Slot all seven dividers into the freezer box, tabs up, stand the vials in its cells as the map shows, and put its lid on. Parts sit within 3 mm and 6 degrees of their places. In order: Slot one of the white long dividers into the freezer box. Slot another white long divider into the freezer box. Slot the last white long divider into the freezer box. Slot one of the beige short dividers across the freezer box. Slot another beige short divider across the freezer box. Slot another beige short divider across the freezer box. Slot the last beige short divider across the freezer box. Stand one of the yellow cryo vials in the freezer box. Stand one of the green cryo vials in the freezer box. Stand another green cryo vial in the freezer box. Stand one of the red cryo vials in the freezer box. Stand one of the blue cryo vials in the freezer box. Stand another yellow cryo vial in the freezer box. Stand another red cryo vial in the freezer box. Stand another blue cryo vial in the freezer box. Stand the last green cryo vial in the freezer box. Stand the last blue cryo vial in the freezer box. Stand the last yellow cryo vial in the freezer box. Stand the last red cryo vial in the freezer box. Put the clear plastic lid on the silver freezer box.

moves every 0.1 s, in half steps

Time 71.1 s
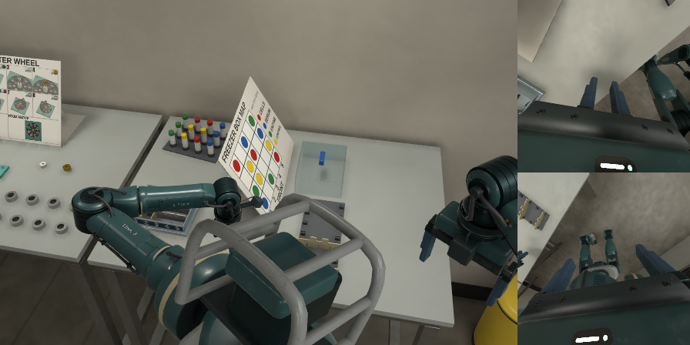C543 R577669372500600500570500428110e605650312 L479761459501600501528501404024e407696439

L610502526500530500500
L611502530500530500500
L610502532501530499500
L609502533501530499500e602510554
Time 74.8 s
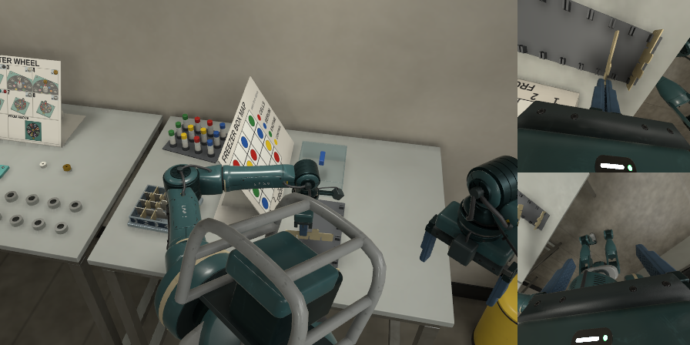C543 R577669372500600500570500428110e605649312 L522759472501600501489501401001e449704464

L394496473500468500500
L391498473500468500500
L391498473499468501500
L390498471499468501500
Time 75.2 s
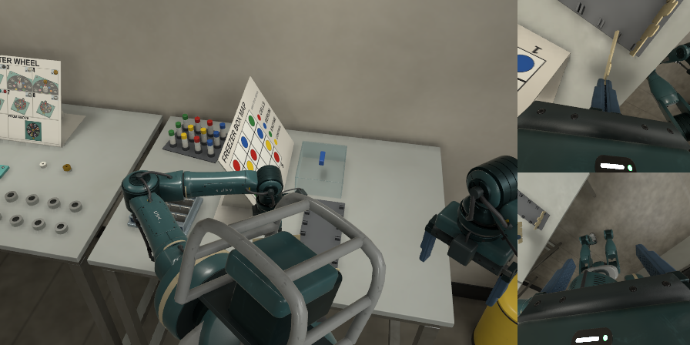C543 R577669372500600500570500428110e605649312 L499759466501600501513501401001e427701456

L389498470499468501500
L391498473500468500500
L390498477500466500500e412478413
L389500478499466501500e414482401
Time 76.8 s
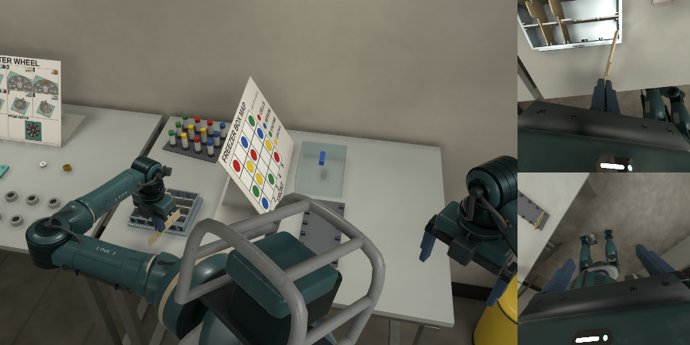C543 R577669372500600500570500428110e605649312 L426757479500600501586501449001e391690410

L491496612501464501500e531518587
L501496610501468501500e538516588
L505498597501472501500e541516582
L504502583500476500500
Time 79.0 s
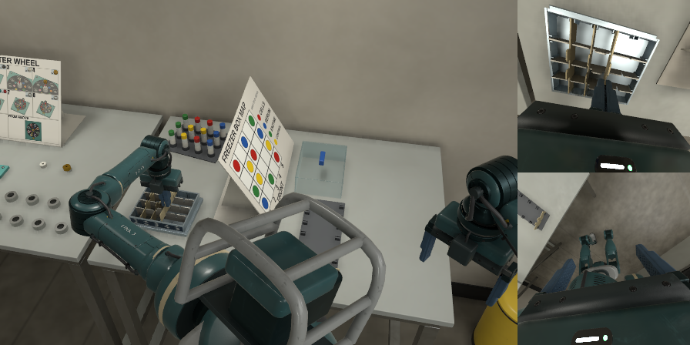C543 R577669372500600500570500428110e605649312 L426764506499600501597501475001e403695435

L500510500
L500510500
L500512500
L500512500
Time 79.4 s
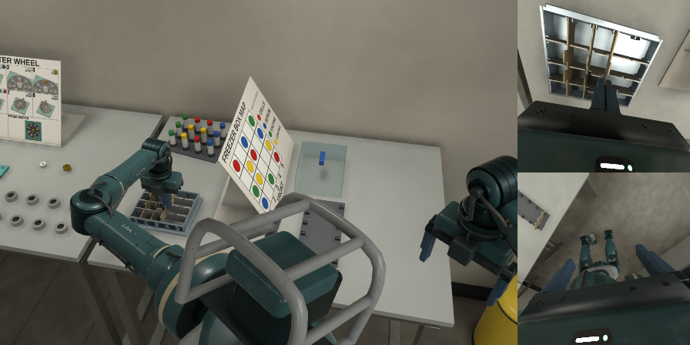C543 R577669372500600500570500428110e605649312 L426767506499600501597501475001e404695435

L500512500
L500512500
L500512500
L500510500
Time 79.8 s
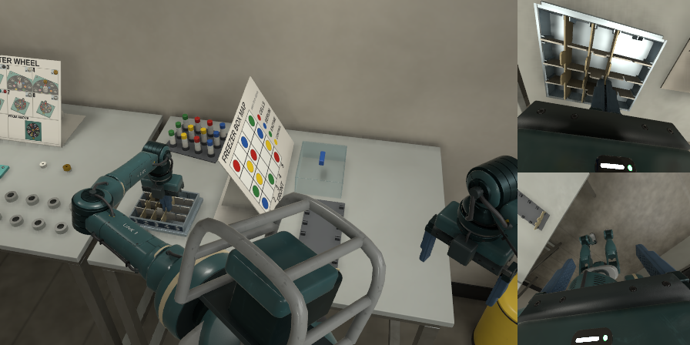C543 R577669372500600500570500428110e605649312 L426769506499600501597501475001e404695436

L500506500
hold
hold
L500500500501500501514
L500500500501500501511
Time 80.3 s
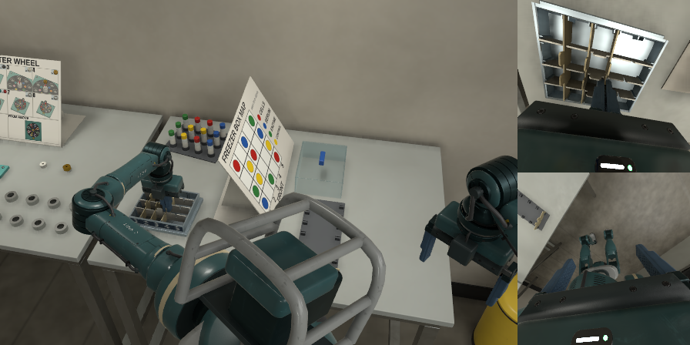C543 R577669372500600500570500428110e605649312 L426770506499600501597501475003e404695436

hold
hold
L500498500
L500482500
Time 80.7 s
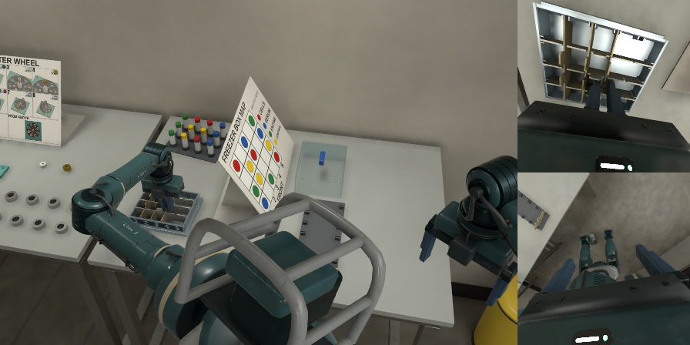C543 R577669372500600500570500428110e605649312 L426769506499600502597502475012e404695436

L500462497
L498448485499504499504
L496450469499510499506
L492468438500520500500
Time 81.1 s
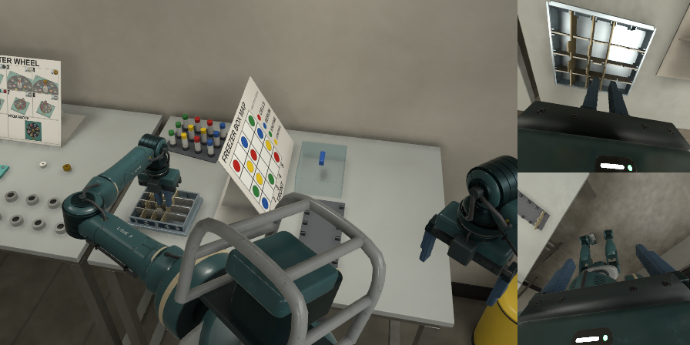C543 R577669372500600500570500428110e605649312 L425759502499600502595501470018e401694432

L491490410500528500504e456488424
L496502395500534500500e456492412
L508504392499538499500
L528504400499538499500
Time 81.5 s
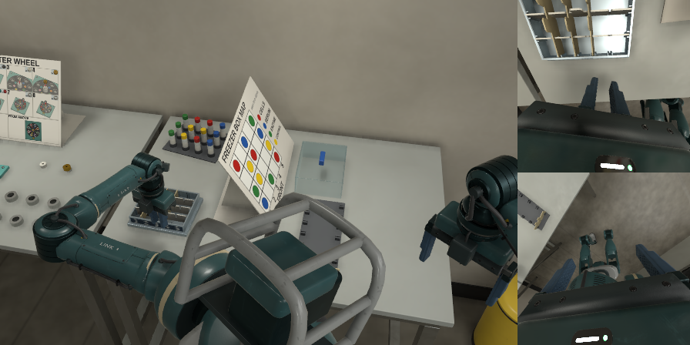C543 R577669372500600500570500429110e605649312 L425759480500600502585501447022e393691415

L548506411499538499500
L558504431499534499500e493496475
L559504451497528500505e498502496
L560504465497524500500e502502510
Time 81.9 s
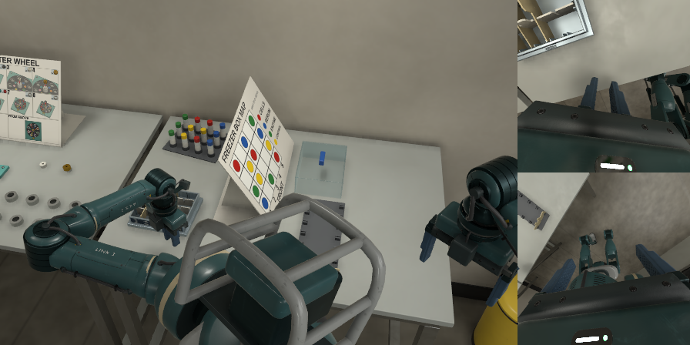C543 R577669372500600500570500428110e605650312 L437760466500600502571501429027e391690408

L567502472499522499500e505502521
L583502473500526500497e513506542
L601502474500532500500e521512563
L610504476500536500500
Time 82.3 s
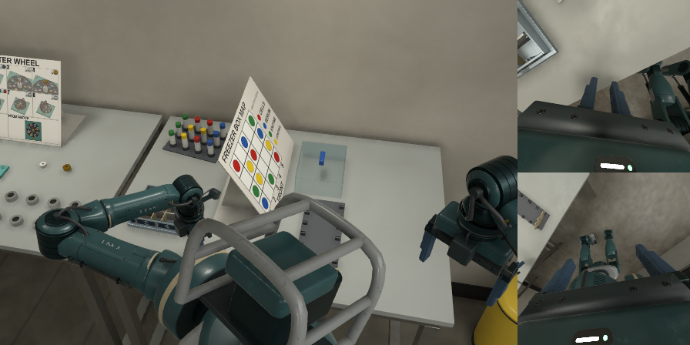C543 R577669372500600500570500429110e605649312 L456760460500600502554501416024e393691416

L614504480500536500500
L614502483499536499500
L614502486499536499500
L614502489500536500500
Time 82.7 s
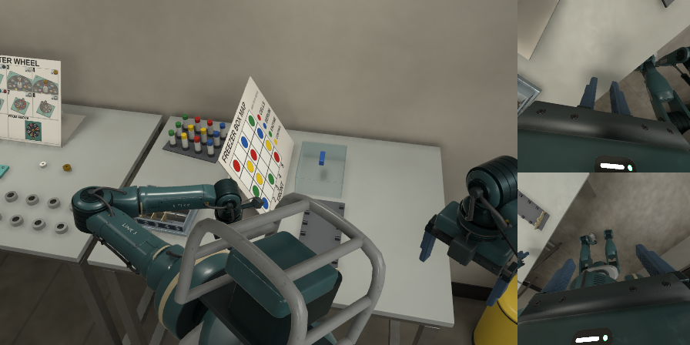C543 R577669372500600500570500428110e605649312 L480761457501600501530501405024e405695437

L616504490500536500500
L616502493500536500500
L614502495500536500500
L616502493499536499500
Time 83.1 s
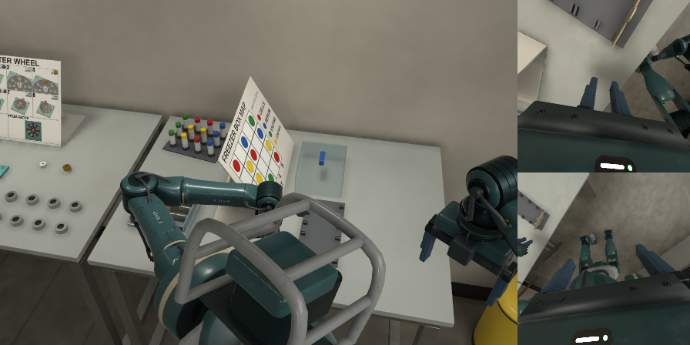C543 R577669372500600500570500428110e605649312 L504762455500600500504500400024e426701455

L613502493499534499500e612518550
L604502493501532499500e606506539
L586502496501526499500e586504525
L561500496500520500500e563506515
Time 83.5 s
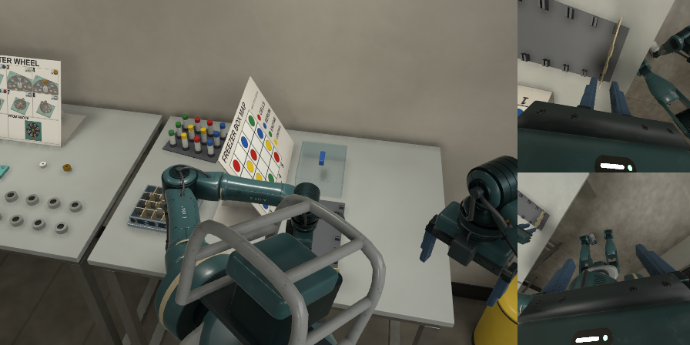C543 R577669372500600500570500428110e605650312 L525762454501600500482500402024e448704464

L538500497500512500500
L518500498
hold
hold
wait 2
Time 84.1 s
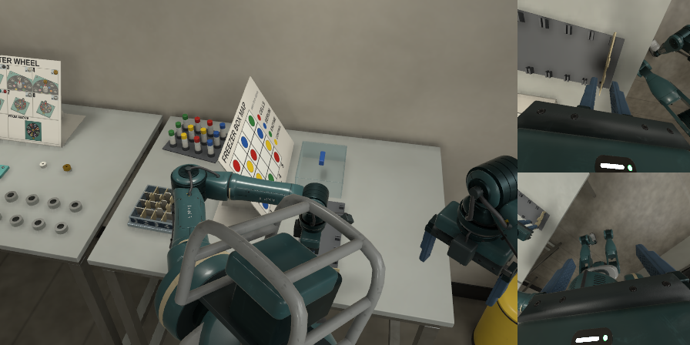C543 R577669372500600500570500429110e605650312 L528762454501600500479500402024e453704465

L499514499
L499528499500500497500
L497536500
L500538500
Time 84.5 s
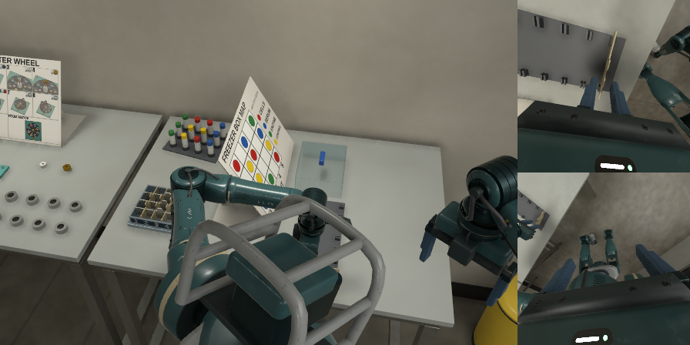C543 R577669372500600500570500428110e605650312 L528767453502600500479500402024e452706464

L500530500
L500520500
hold
L500504500
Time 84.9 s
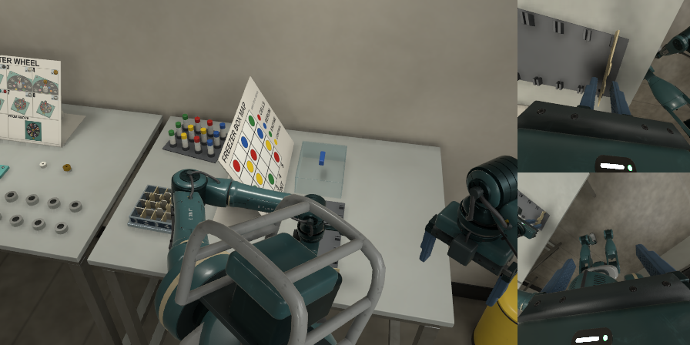C543 R577669372500600500570500428110e605650312 L528771453502600500479500402024e453708464

hold
L500500500500500500476
hold
hold
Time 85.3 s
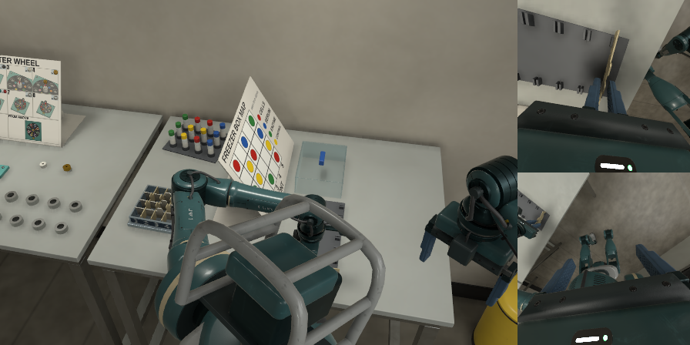C543 R577669372500600500570500428110e605650312 L528772453502600500479500402010e453708464

hold
hold
hold
L500488500
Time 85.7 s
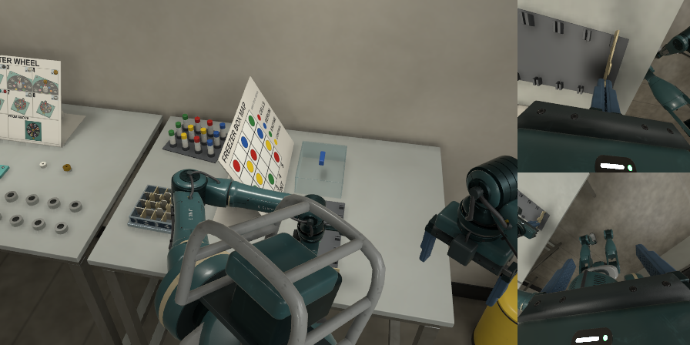C543 R577669372500600500570500428110e605650312 L528771453502600500479500402001e453708464

L500468500
L492450500500498500500
L473444500500492500500
L445454498500484500500
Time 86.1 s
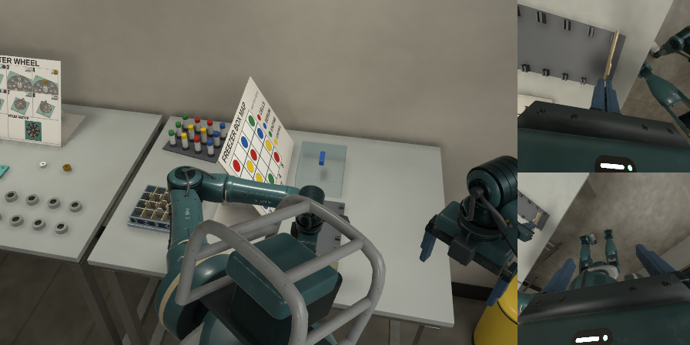C543 R577669372500600500570500428110e605650312 L525763453502600500481501402001e450705464

L415476497500474500500
L392492498499468501500
L385498497499466501500
L385500497500466500500
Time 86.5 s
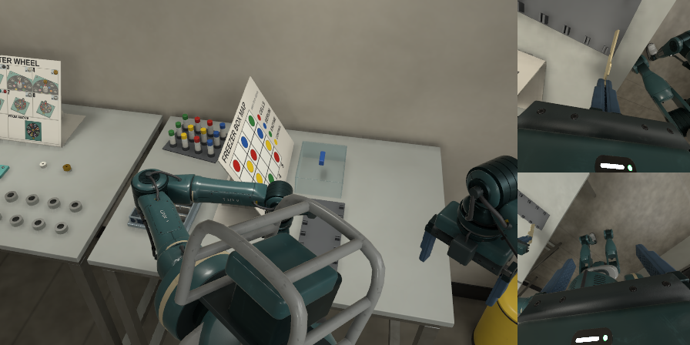C543 R577669372500600500570500429110e605650312 L505759453502600500503500400001e429701457

L384500498500464500500
L385500503499464501500
L386500508499464501500
L384500513499464501500
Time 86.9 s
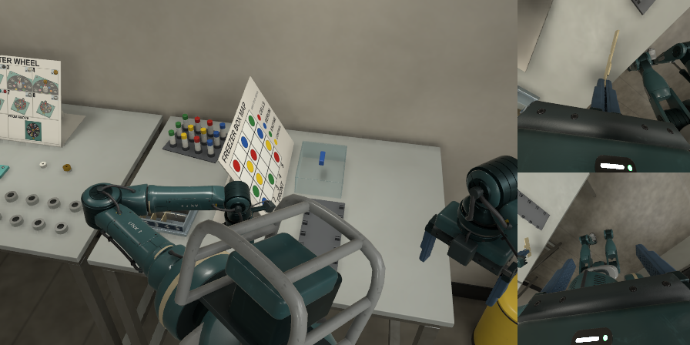C543 R577669372500600500570500428110e605650312 L480759454502600501529500404001e406696438

L386498520499464501500
L388498527500464500500e449482406
L389500531500464500500e459486412
L399500535500468500500e471494432
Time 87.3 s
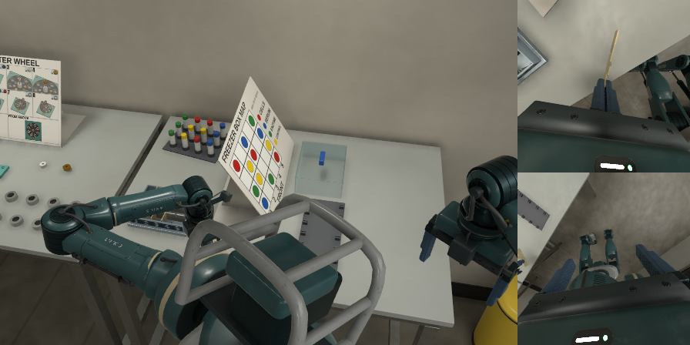C543 R577669372500600500570500428110e605650312 L457759459502600501553500415001e394691418

L413500534500472503500
L430500534500476503500
L442500530500478500500
L439498539500476500500
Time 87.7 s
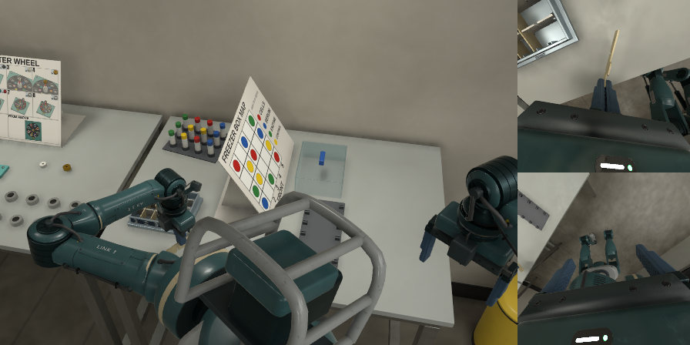C543 R577669372500600500570500428110e606649311 L441759466501600501568500427001e391690410

L428498551500470500500e500502497
L432500565501464501500e505508515
L445500574501462501500e511510535
L472498583500462500500e520506557
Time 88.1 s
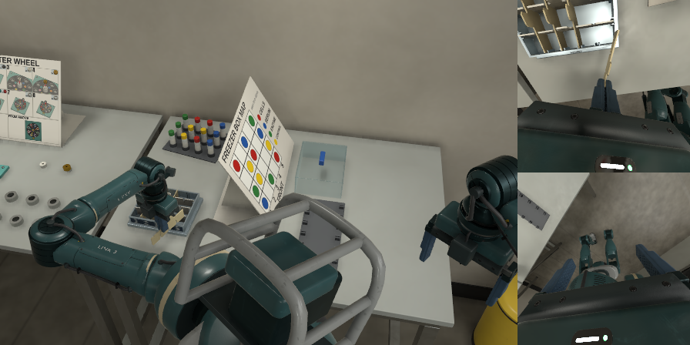C543 R577669372500600501570500428110e605649312 L427758479501600501584500446001e392691413

L503498593499464501500e533512580
L529498592500466503500e541514588
L540498584501470501500e542516578
L536498564501478501500
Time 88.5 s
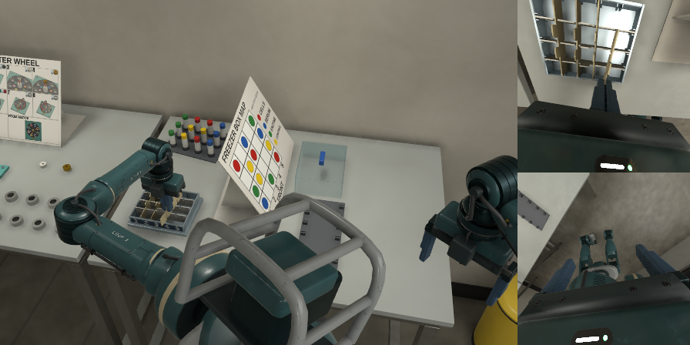C543 R577669372500600500570500429110e605649312 L430758498500600500595500468001e400694429

L524498542501486501500
L512500522501492501500
L506500508
hold
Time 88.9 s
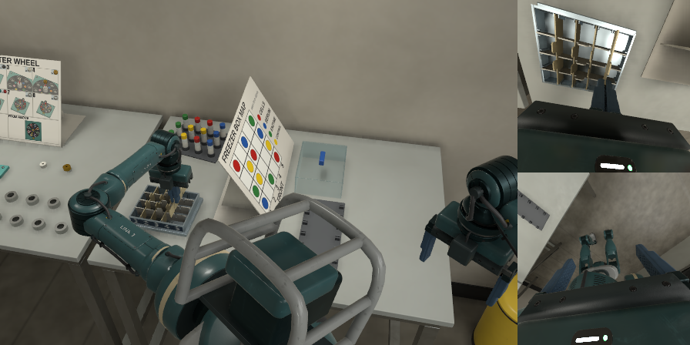C543 R577669372500600500570500428110e605650312 L433758504499600501597501475001e403695435

hold
hold
hold
L500502500
L500508500
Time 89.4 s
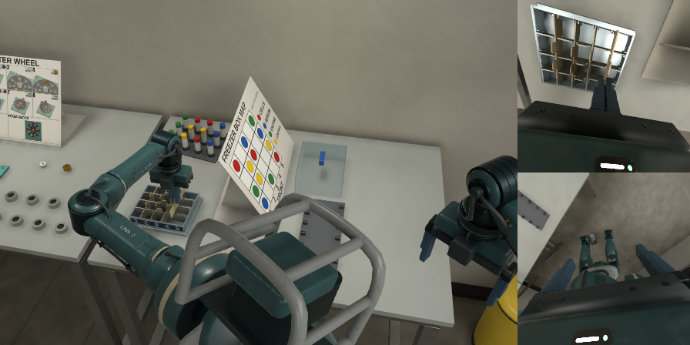C543 R577669372500600500570500428110e605650312 L434758504499600501597501475001e403695435

L500512500501500499500
L500512500
L500512500
L500512500
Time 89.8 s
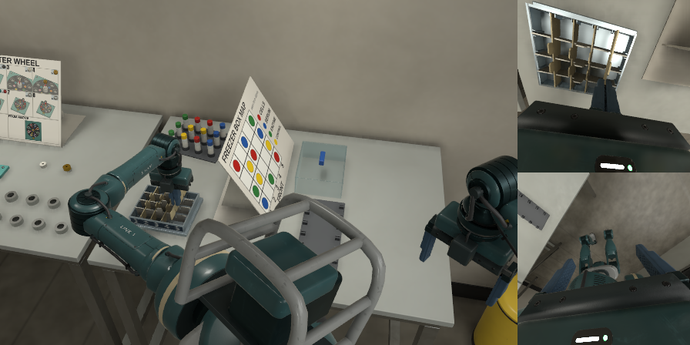C543 R577669372500600500570500428110e605650312 L434761504500600502597500475001e403695435

L500512500
L500512500
L500512500
L500512500
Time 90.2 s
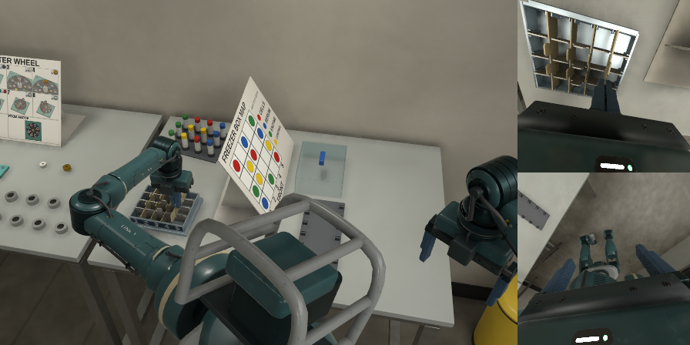C543 R577669372500600500570500428110e605650312 L434764504500600502597500475001e403695435

L500512500
L500510500
L500510500
L500512500
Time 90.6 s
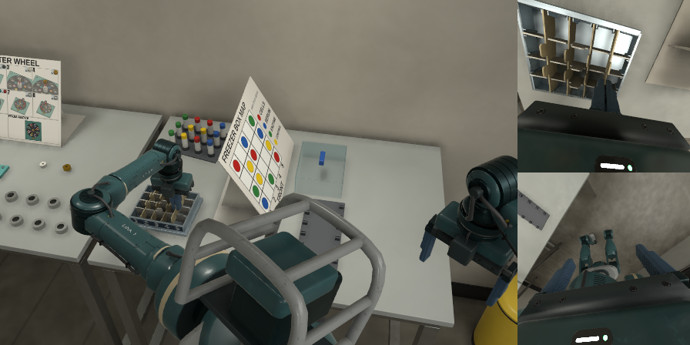C543 R577669372500600500570500428110e605650312 L434766504500600502597500475001e404695435

L500512500
L500512500
L500512500
L500512500
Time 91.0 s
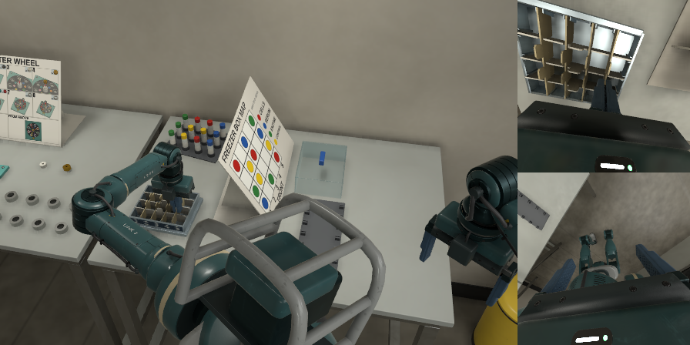C543 R577669372500600500570500428110e605650312 L434769504500600502597500475001e404695436

L500510500
L499508501
hold
L500500500
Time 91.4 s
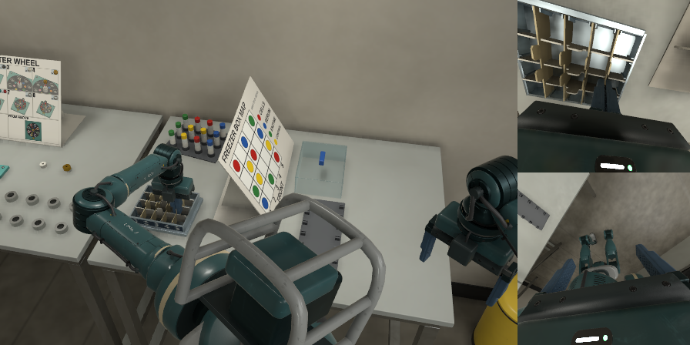C543 R577669372500600500570500428110e605650312 L434770504500600502597500475001e404695436

hold
L500500500500500500515
L500500500500500500511
hold
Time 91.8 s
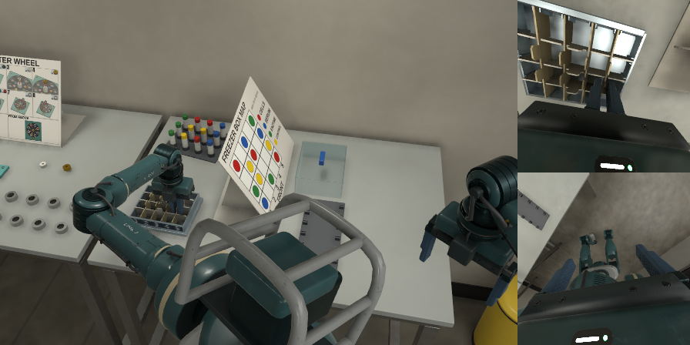C543 R577669372500600500570500428110e605650312 L434770504500600502597500475012e404695436

hold
hold
L500488500
L500472500
L500452500
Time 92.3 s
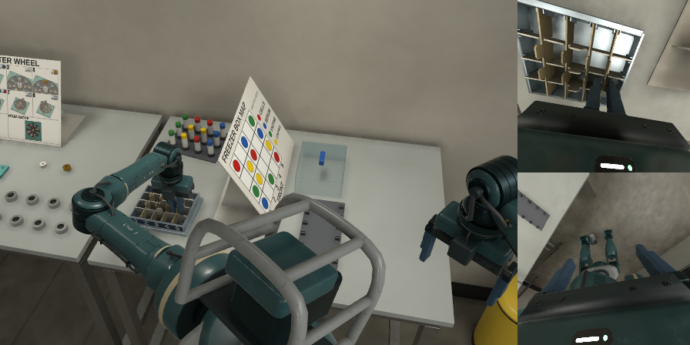C543 R577669372500600500570500428110e605650312 L434767504500600502597500475012e404695436

L501436499
L501432499
L500438500
L500456500
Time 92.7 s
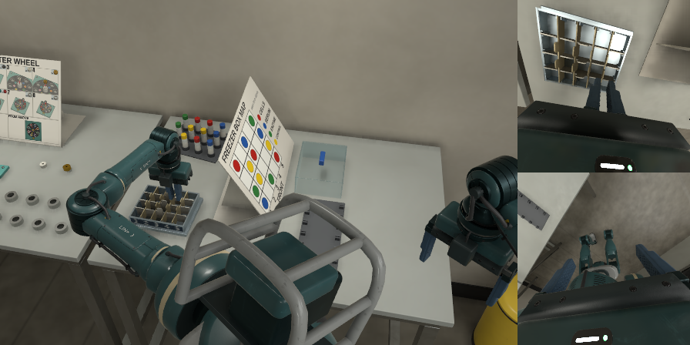C543 R577669372500600500570500428110e605650312 L434754504500600502597500475012e403694434

L500472500e500508503
L500486500
hold
hold
L500500500 B499501500
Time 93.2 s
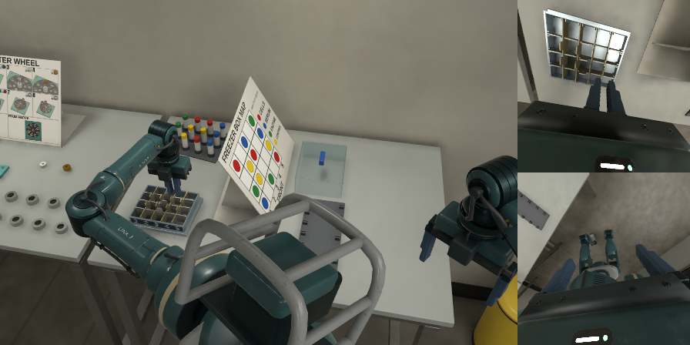C543 R577669372500600500570500428110e605650312 L434750504500600502597501475012e403695434

B499503499
B498506498
B496510496
B494514494
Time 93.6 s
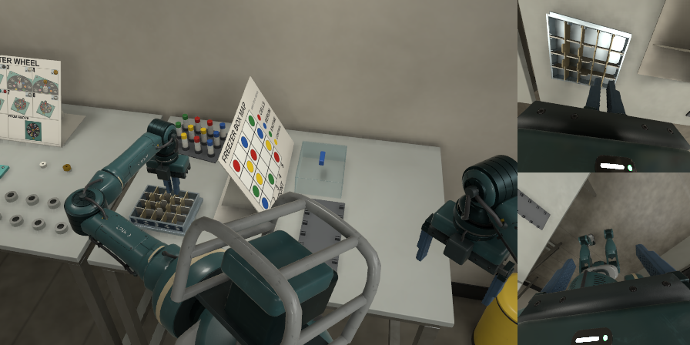C543 R575669372500600500569500428110e603650312 L432750505500600502597501475012e401695436

B493517492
B492520490
B491524489
B489527488
